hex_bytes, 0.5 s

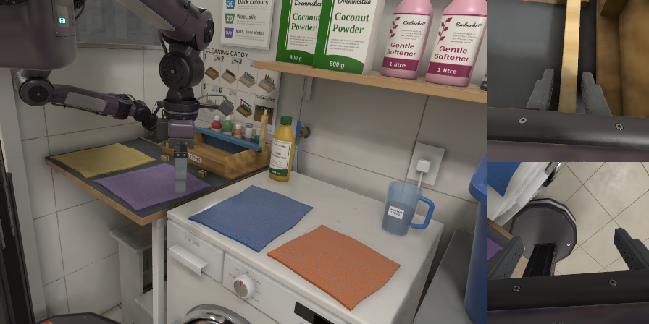R -108 277 648, 0 100 0, 19 0 -98, 110. L -276 449 1398, 45 71 55, 77 0 -63, 33. Base. Camera 1321, 3 35 94, 100 -8 0

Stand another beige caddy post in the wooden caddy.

7FA8027FE800800800000800805823800800800B35800800800
